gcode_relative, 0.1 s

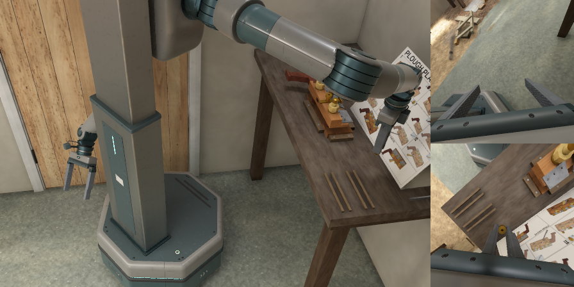R 354 -683 915, 0 0 -100, 99 15 0, 20. L -256 251 392, -56 -31 -77, -17 95 -26, 128. Base. Camera -753 -1030 1845, 53 51 -67, 71 -70 3

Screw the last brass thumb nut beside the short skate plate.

T1 G91 G1 X9.4 Y18.2 Z3.9 A0.1 B0.1 C8.6 S0.3
